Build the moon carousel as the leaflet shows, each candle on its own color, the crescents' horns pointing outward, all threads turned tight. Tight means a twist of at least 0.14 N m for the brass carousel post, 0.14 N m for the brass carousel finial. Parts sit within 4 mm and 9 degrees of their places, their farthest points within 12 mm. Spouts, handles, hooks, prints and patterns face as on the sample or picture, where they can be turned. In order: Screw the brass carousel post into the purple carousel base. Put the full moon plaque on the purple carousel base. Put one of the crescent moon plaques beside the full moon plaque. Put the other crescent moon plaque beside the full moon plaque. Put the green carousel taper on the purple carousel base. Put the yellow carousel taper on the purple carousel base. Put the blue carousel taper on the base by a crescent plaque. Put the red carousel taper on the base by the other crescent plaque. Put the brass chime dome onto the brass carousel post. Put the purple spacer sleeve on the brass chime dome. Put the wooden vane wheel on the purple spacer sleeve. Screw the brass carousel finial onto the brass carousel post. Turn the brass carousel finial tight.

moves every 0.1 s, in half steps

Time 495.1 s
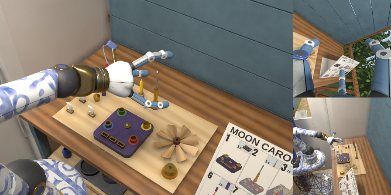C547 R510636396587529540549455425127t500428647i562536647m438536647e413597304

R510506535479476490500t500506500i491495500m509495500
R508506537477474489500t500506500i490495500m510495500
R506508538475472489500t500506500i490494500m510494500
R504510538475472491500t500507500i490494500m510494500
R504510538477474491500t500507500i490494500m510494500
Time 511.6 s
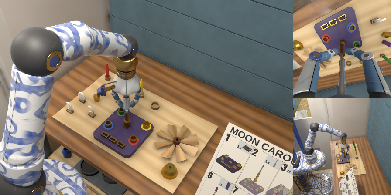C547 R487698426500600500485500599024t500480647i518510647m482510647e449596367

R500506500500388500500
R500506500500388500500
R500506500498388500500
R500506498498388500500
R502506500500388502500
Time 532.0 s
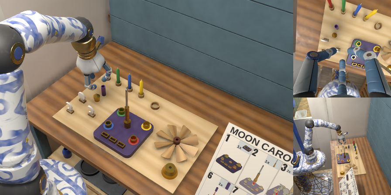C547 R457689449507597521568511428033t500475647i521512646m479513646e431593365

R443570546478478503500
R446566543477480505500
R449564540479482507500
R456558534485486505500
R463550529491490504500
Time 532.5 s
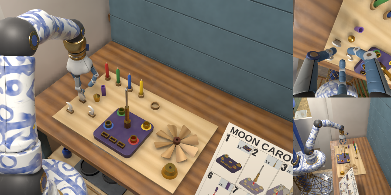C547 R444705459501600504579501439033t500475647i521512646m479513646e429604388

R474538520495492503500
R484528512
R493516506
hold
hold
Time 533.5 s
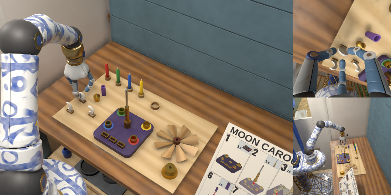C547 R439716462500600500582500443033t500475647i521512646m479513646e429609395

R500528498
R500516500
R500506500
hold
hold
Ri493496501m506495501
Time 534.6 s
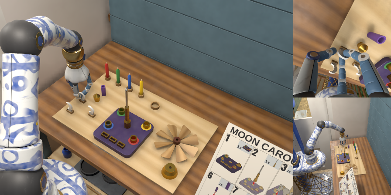C547 R439719462500600500582500443016t500475647i510505646m490506647e429611396

Rm507496498
Ri490496496m511495495
Ri487496494m513495494
Ri485497493m515496492
Ri483498491m517497491
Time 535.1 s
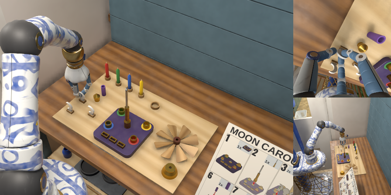C547 R439719462500600500582500443012t500475647i508502646m491502646e429611396

Ri481500491m518499491
R500500500i481502490m519501490
R500486500
R502468498
R508452488504498499500
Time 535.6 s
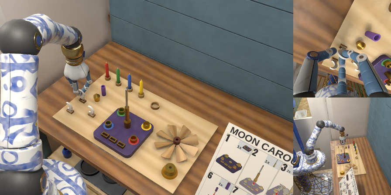C547 R439714461500600500582500443013t500475647i508505646m491505647e428609394

R517446474509500496500
R531452454517500494500
R541464436521500493500
R549480424523500493500
R550494421523500493500
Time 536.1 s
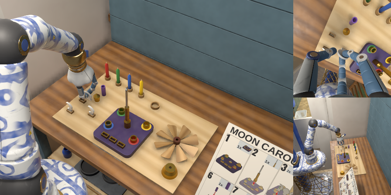C547 R449704446505598519582507444013t500475647i508505646m491505647e430596373

R552502421516500497500
R554506420504500499500
R554506420488500503500
R552508423479502505500
R551510427473502508500
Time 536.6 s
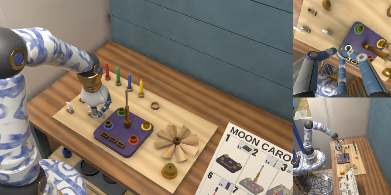C547 R464705425504599515582505443013t500475647i508505646m491505647e434591359

R547510434473500508500
R542512441477500505500
R536514449484500503500
R527514463490500502500
R517512476
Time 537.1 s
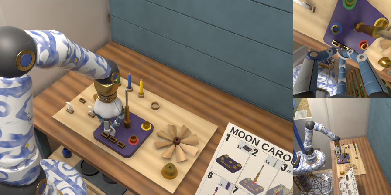C547 R473708411499600500582501443013t500475647i508505646m491505647e437592361

R508508488
hold
hold
hold
hold
R502508500501502506500
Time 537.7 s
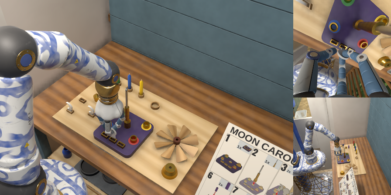C547 R474709410499600500582501443013t500475647i508505646m491505647e438592361

R504514501505502511500
R505518503505502511500
R502518502504502507500
R500520500503500503500
R502522498
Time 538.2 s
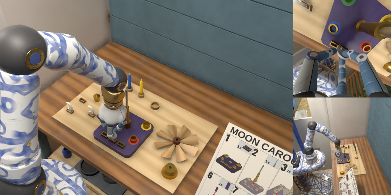C547 R475713410492600503581508442013t500475647i507505646m491505646e441594365

R500520500
R500520500
R500516500
Rm515499493
Ri485500493
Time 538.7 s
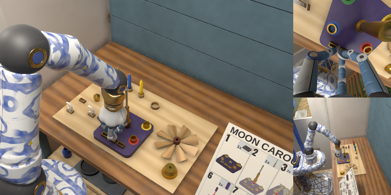C547 R475715410492600503581508442013t500475647i507504645m491505646e442594367

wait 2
R500506500i493499497m508499497
R500502500i499500500m501500500
R500502500t500499500i501500500m499500500
R500498500t500498500i501501500m499501500
R500484500t500497500i501502500m499502500
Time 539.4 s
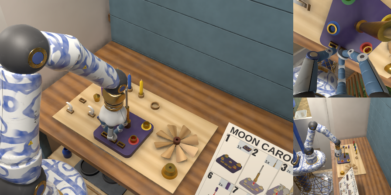C547 R475715410492600503581508442015t500475647i509504646m489505646e442594366

R498468502t500496500i502502499m498502499
R489456513505500497500t500496500i509506500m491506499
R476454528509500494500t500498500i511507501m490507500
R459462546514500491500t500501500i510506501
R450472562518500488500t500503500i506503501m496503501
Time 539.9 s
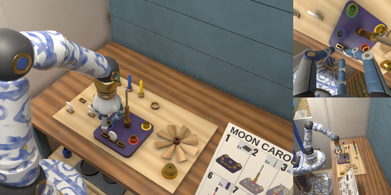C547 R470703416497599510581509442034t500470647i518511646m480512646e436591357

R445486574512500489500t500505500
R446502578503500493500
R449518577491500498500t500502500
R456530569482500502500
R464538557482498504500
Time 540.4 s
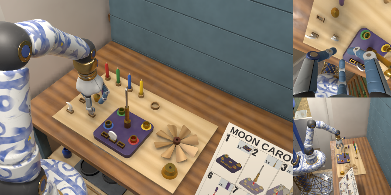C547 R456704436502600507582503442033t500475647i521512646m479513647e433594370

R473540543486498503500
R483534524492500502500
R490528512e492514526
R497518505
hold
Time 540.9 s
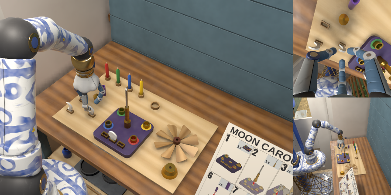C547 R451712443500600500582500442033t500475647i521512646m479513647e432600382

hold
hold
hold
R500518500
R502534500
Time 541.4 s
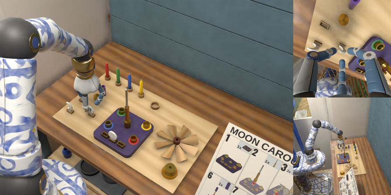C547 R451715443500600500582500442033t500475647i521512646m479513647e432601382

R502536498
R500528498
R500516498
R500506500
hold
R500502500
Ri493496501m508495500
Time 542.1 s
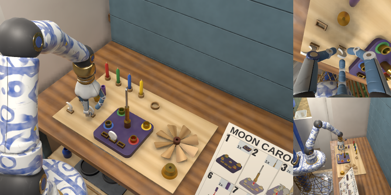C547 R451720443500600500582500442033t500475647i521512646m479513647e433602385

Rm507496501
Ri493496501m507496501
Ri490494498m509495499
Ri490494497m510494497
Ri490495497m510494497
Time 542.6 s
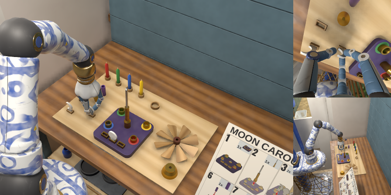C547 R451720443500600500582500442016t500475647i510505646m490506647e433602385

Ri493496497m508495497
Ri489495495m512495495
Ri486495493m514495493
Ri484496491m516496491
Ri482498491m517498491
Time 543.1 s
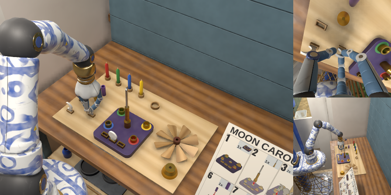C547 R451719443500600500582500442012t500475647i508502646m491502646e433602385

Ri481500491m518500491
Ri480502490m519501490
R500500500
R500484500
R502464498
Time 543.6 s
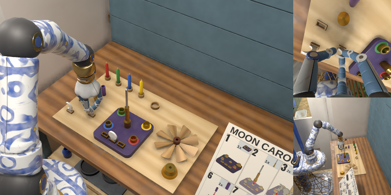C547 R451718443500600500582500442013t500475647i507504646m491505647e433602384

R509450484508500498500
R519446465513500495500
R532448442519500494500
R541456427519500494500
R546474420503500497500
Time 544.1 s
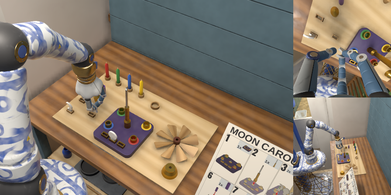C547 R458704431504599514582505443013t500475647i507505646m491505647e433592363

R546492422486498503500
R539514436481498506500
R530528450481500506500
R521532467486500503500
R513528483492500502500
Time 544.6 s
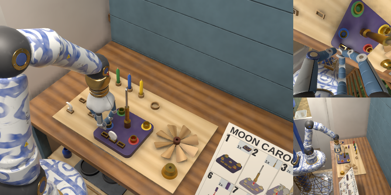C547 R467707415500600502582501443013t500475647i507505646m491505647e435592361

R505518493
hold
hold
hold
hold
R502508498503500505500
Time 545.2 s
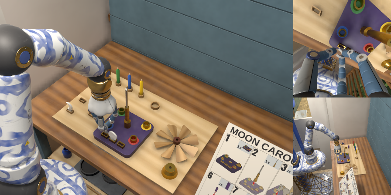C547 R468709414500600500582500443013t500475647i507505646m491505647e436592363

R503514497505502511500
R504518499505502511500
R502520500504502507500
R502520500
R502520500
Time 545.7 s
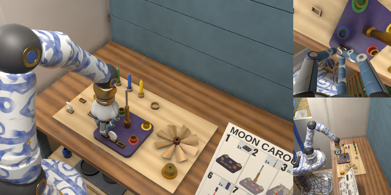C547 R468713414493600504581508442013t500475647i507505646m491505647e439594366

R500520500
R498520500
R500514500
Ri485500492m516499492
Ri485500493
R498510500m516499493
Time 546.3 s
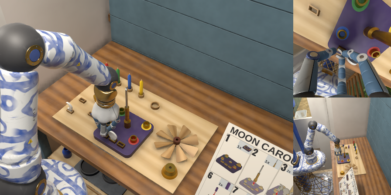C547 R469715414493600504581508442013t500475647i507504645m491504646e440594367

hold
hold
R500506500i492499497m508499497
R500502500i500499500m501500500
R500502500t500499500i501500500m499500500
R500498500t500498500i501501500m499501500
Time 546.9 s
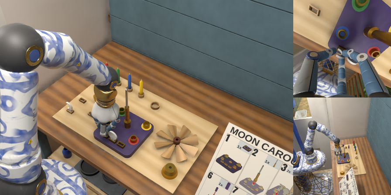C547 R469715414493600504581508442014t500475647i509504646m490504646e439594367

R500484500t500497500i501502499m499502499
R498466502t500496500i502502499m498502499
R486458511504500499500t500496500i510507500m491506500
R472460523509500496500t500498500i511507501m489507501
R458472534513500493500t500501500i510506501m491506501
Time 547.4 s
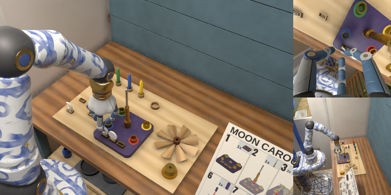C547 R466706417494600507581509442029t500470647i516509646m483509646e436592360

R449486540517500492500t500503500
R445500547518500490500t500505500
R440508550516500490500
R433514556507500494500
R428518561493500497500
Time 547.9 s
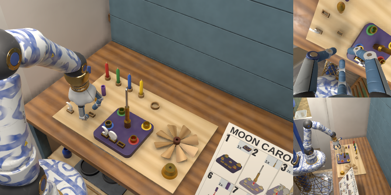C547 R452705428502598520582510443034t500475647i521512646m478512647e431591359

R430520565482498500500
R435520559476498503500
R445520549480500504500
R454520541486500503500
R466518530493500504500
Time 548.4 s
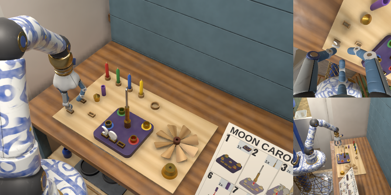C547 R434710443501600503582501443034t500475647i522512646m478512647e426599379

R478516519497500503500
R492510508
hold
hold
hold
